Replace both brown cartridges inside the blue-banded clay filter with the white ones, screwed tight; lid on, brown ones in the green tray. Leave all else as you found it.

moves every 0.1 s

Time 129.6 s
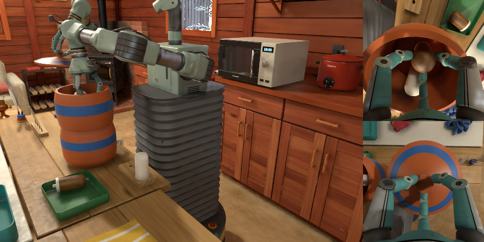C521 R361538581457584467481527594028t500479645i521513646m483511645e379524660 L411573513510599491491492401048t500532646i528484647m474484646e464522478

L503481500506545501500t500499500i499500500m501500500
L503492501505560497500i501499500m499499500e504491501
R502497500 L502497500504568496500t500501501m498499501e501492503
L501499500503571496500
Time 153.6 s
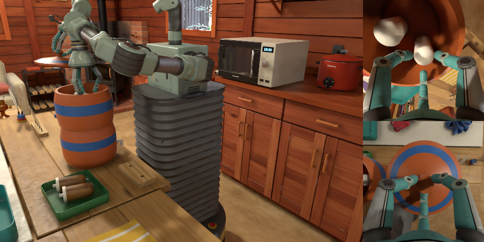C521 R362538581457584467480527594028t500480645i521514646m483511645e379524660 L410567514505600494598497522049t500532647i528484646m472484647e461532478

hold
L503499499
hold
L503499499
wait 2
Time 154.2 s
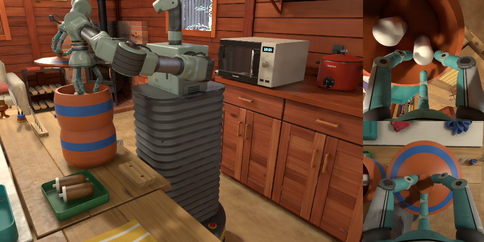C521 R361538581457584467480527594028t500479645i521513646m483511645e379524660 L411567513505600494598497521049t500532647i528484646m472484647e461532477

L502502500t500491500i493504500m505503500
L502506500t500489500i491505500
L502509500t500494500i496502500m505503500
L502510499t500496500i496503500m505503500
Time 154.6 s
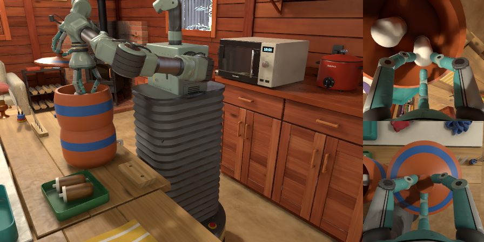C521 R361538581457584467481527594028t500479645i521513646m483511645e379524660 L411568513505600494598497521034t500523647i521487647m477487647e461533477

L502509499500503500500t500498499i499501499m502501499
L502507500500509499500t500493498i493504497m507504497
L502506499501529498500t500494498
L502506499502550497500
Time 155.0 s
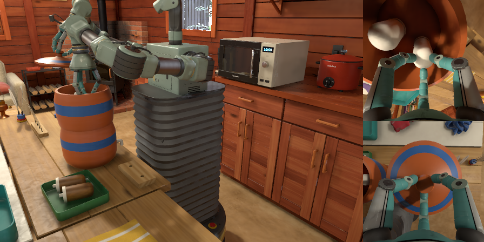C521 R362538582457584467480527594028t500479645i521513646m483511645e379524660 L411569513505600494599497517031t500522646i520487646m478488646e461534477

L501506499503566496500
L501506499504574495500i494505498
L501506499504576495500
L501506499504577495500
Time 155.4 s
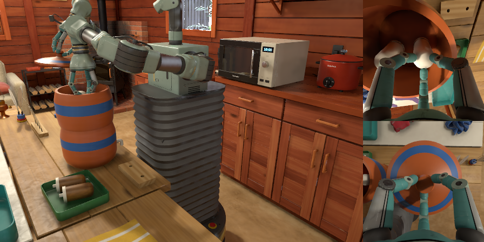C521 R362538582457584467480527594028t500479645i521513646m483511645e379524660 L411570513504600494582493444031t500522646i520488646m479489645e463529477

L502506499504578495500
L502506499504578495500
L502506499504578494500
L501506499503578494500
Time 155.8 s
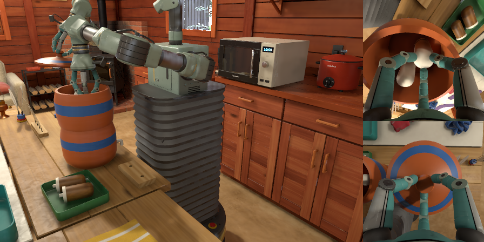C521 R362538581457584467480527594028t500479645i521513646m483511645e379524660 L411570513504600494514493401030t500522646i521489646m479488645e465524477

L501506499503578494500i493502498m504503499
L501506499503578495500i493503498m505503499
L501506499504578495500
L501506499504578494500e501495502
